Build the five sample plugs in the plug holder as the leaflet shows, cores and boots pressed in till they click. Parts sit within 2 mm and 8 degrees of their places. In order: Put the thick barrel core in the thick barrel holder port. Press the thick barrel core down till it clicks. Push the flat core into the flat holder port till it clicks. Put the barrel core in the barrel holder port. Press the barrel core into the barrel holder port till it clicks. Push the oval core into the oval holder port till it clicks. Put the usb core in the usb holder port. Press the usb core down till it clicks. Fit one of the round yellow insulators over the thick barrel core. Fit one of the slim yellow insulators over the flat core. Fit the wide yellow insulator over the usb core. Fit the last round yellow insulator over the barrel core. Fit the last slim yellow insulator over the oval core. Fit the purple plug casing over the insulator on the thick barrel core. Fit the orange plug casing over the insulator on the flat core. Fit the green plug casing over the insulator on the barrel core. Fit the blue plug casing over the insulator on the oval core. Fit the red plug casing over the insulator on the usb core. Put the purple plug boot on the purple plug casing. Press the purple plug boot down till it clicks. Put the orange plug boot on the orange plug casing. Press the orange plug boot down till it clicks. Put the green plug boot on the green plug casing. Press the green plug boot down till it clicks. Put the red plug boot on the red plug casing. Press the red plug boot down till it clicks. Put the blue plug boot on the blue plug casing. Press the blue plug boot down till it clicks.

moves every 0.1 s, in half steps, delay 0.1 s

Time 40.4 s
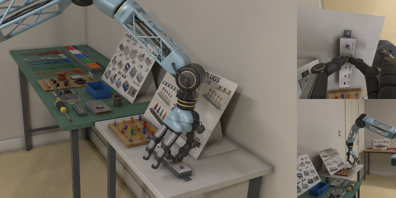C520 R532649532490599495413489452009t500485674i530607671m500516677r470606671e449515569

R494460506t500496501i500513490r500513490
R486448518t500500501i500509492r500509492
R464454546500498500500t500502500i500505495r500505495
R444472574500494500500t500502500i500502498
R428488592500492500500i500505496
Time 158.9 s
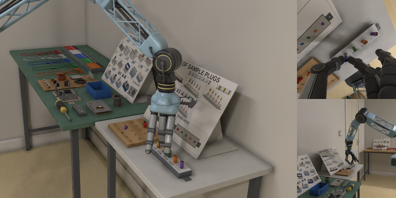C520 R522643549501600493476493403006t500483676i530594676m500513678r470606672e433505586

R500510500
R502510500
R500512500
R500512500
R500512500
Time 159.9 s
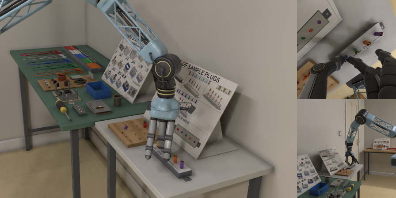C520 R522648549501600493476493403006t500484676i530594676m500513678r470606672e435508586

Rt500499500m500500501
Rm500501500
Rt500499500r500501500
Rt500499500m500501499
Rt500498500i500504498m500502500r500502499
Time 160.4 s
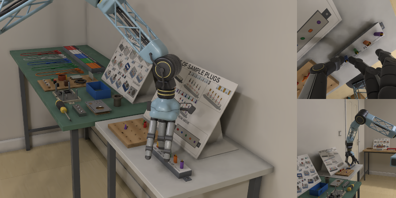C520 R522648549501600493476493403009t500482676i530594676m500515679r470607671e435508586

Rt500494499i500509496m500507499r500504497
Rt500495500i500519490m500506500r500507495
Rt500497500i500517490m500504500r500514489
Ri500516490m500501500r500513490
R500492500t500501500i500512491r500510492
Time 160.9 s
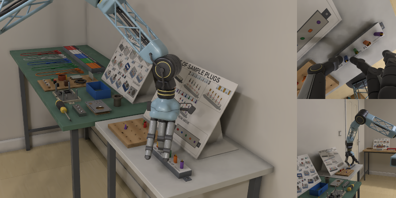C520 R522648549501600493476493403020t500477676i530611667m500521678r470612667e435508586

R500484500i500509493
R498468506i500507494r500505496
R494456516
R486456544500512500500
R478468572500526500500r500505495
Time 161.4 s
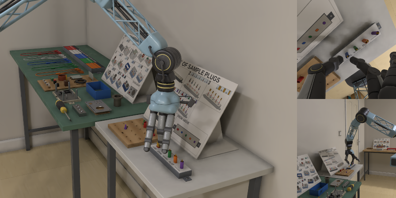C520 R521641551501600493475493403019t500478676i530623658m500520678r470620661e432504586

R472486594500546500500e452516568
R470496600500562502500r500503497
R470500598500574502500r500503497
R474500594500578502500r500503497
R472500590502582502500e460542566
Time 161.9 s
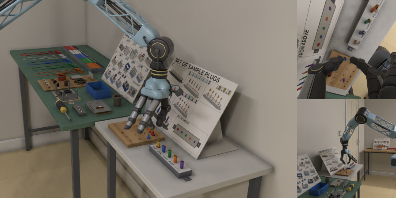C520 R514638575497600493431493428019t500478676i530624657m500520678r470620661e420507601

R472502592502584502500r500503497e450568584
R472502592502586502500r500503497e440596596
R474510588502580500500r500503497e444596584
R478518576502572500500i500501500r500503497e458566554
R486524548502556500500e480536526
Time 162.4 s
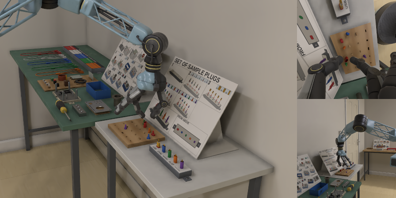C520 R506639598493600498401493492019t500478676i530624657m500520678r470617664e407526622

R494526522502538500500e496522510
R498518506502518500500
hold
Rr500506495
hold
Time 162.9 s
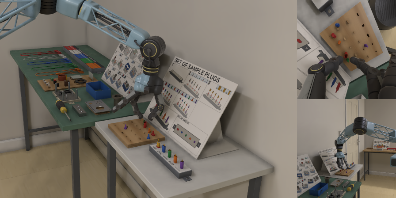C520 R505643603493600501401493516019t500478676i530625657m500520678r470616665e404531626

R500502500500500500500
R500510500r500505496
R498520498500502500500r500505496
R498524498r500505496
R500524498r500504496
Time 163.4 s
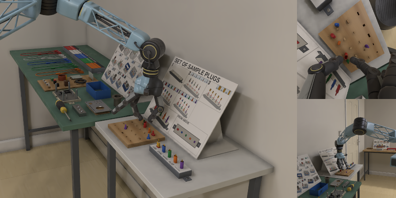C520 R504646603493600501402493517019t500478676i530625657m500520678r470621660e404532626

R500518500r500503497
R500514500
R500506500
hold
R500500500
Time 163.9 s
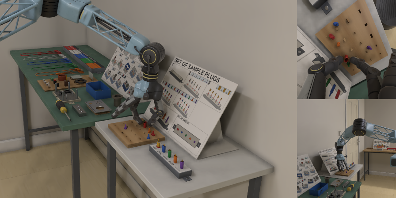C520 R504650603493600501402493517019t500478676i530625657m500520678r470624657e405534626

hold
Rt500501500m500498500
Rt500504500m500495500
R500500498m500495500
Rt500504500m500494500
Rt500504500m500494500
Rt500504500m500494500
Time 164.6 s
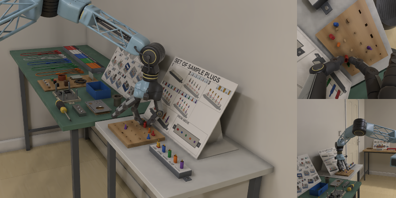C520 R504650603493600501402493517010t500482676i530625657m500515678r470624657e405534626

Rt500501500m500498499
Rt500503499i500497503m500494497r500496504
Rt500503498i500494505r500493506
R500496500t500505498i500493506m500492497r500493506
R500492500i500493506m500493498r500493506
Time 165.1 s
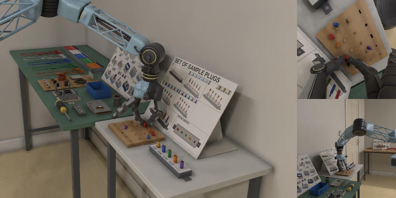C520 R504650603493600501402493517007t500483676i530621660m500513678r470620661e405534626

R500488500i500492506r500493505
R500488500i500494504
Ri500497502r500497502
Ri500497502r500496503
Ri500495503r500495503
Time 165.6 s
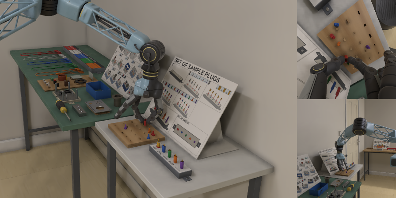C520 R504647603493600501402493517006t500483676i530613667m500513679r470612667e405533626

Ri500495503r500496502
R500498498t500505498m500491496
R500490498t500508497i500495503m500487494r500496502e498500502
R500480500t500509497i500493504m500486494r500492504e494494502
R500462500i500492504r500492505e492482498
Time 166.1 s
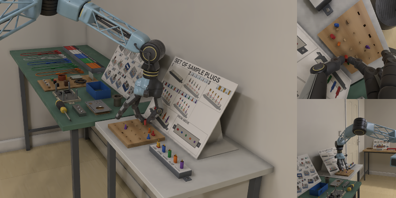C520 R504646603493600501402493517006t500483675i530606671m500512678r470606670e405533626

R502448492i500493504r500492504e494470492
R508446464500494500500i500494503r500494503e506468484
R518456434500488500500e524472476
R526474404500476502500e542478466
R530488388500464502500i500497501r500498501e556482456
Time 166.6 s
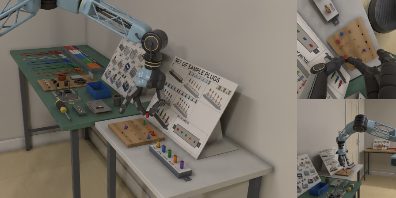C520 R507635594494600501401494511005t500484676i530597675m500512678r470596675e405527623

R532500382500452500500e560484452
R532500384500448500500e556484452
R526500398500448500500e550486456
R520504416500452500500e540490462
R516510444500462500500
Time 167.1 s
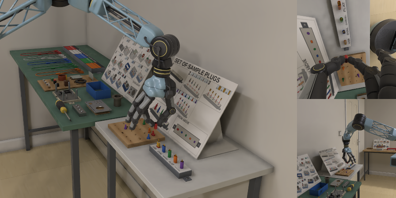C520 R515634566493600498405493468005t500484676i530594676m500512678r470595676e420522611

R510510466498474500500
R504508486498488498500
R500502496500496498500
R498500500
hold
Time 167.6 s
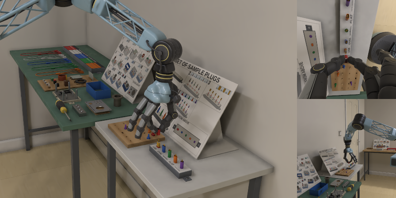C520 R516636559494600497412493453005t500484676i530594676m500512678r470595676e424521607

hold
R500504498498498500500
R502508496498496500500
R502510496498494498500
R502510494500494498500
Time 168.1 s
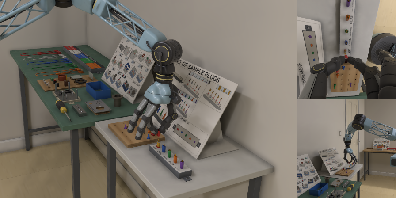C520 R517637559494600496413493452005t500484676i530594676m500512678r470595676e425522607

R502510494500494498500
R502510494
R500510498498498500500
R500508498
R500508500
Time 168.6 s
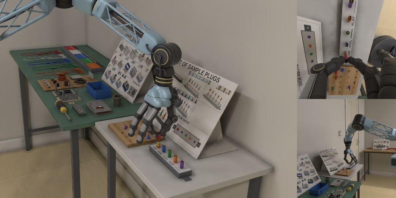C520 R517640558495600495415493449005t500484676i530594676m500512678r470595676e425523607

R500510500
R500512500
R500512500
R500510500
R500510500
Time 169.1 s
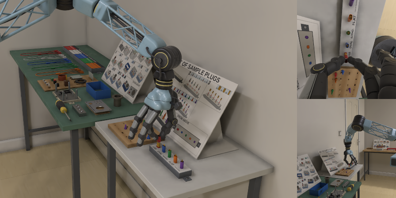C520 R517643558495600495414493449005t500484676i530594676m500512678r470595676e426524607

R500512500
R500512498
R500512498
R500512500e502512504
R500512500e502512504
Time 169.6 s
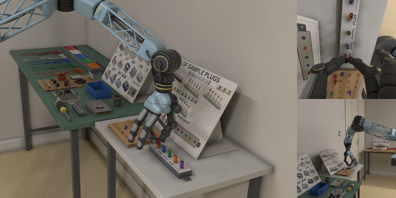C520 R517646558495600495414493449005t500484676i530594676m500512678r470595676e427526607

R498510500e502508502
R500506500e502502500
hold
hold
hold
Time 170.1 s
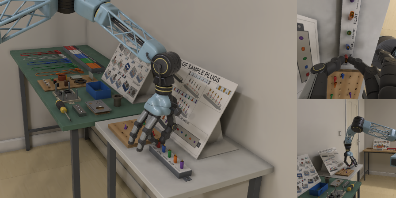C520 R517648558495600495414493449005t500484676i530594676m500512678r470595676e427527608

hold
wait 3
Rt500507497m500490496
Rt500502499m500497499
Rt500499500m500501500
hold
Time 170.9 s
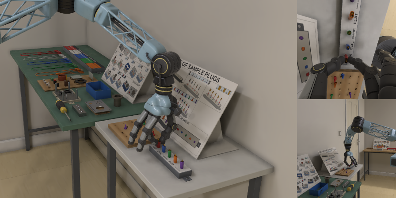C520 R517648558495600495414493449006t500484676i530594676m500513678r470595676e427527608

Rt500499500
Rt500499500m500501500
Rt500497500m500503500
Rt500496500
Rt500497500i500502499r500502499
Rt500499500i500515492m500502500r500515492
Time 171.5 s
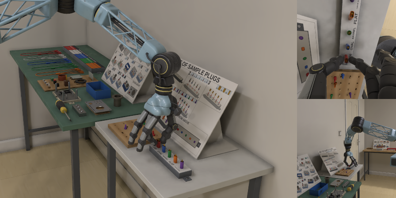C520 R517648558495600495414493449014t500480676i530594676m500517678r470595676e427527608

Ri500517491r500520489
R500490500i500517490r500520488
R498480502i500515489r500516489
R488470514i500513490r500511491
R474466528500502500500i500510492
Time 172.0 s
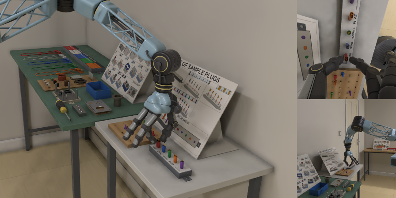C520 R517645558495600495414493449016t500479676i530616664m500518678r470619662e427526608

R458472552500508500500e448478532
R444482570500514500500i500503497r500502498e436486544
R430494586500520502500e426490550
R424498592502524502500i500502499e420490550
R422500596502526502500i500501500
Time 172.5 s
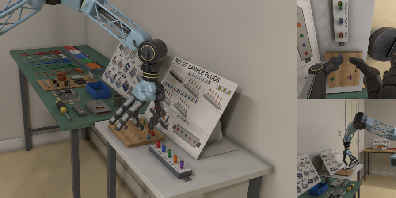C520 R501640577495600496408494461016t500479676i530624657m500518678r470624657e408520619

R424502592500526502500
R434506582500526502500i500499501e430500536
R446512566502522502500e444508530
R466518542502516502500e468510518
R482520522500512502500
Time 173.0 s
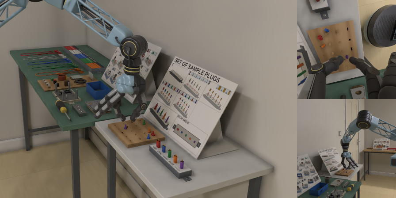C520 R486642595494600498402493479016t500479676i530625657m500518678r470625657e393520626

R494514506500506502500
hold
hold
R500510500
R500522502
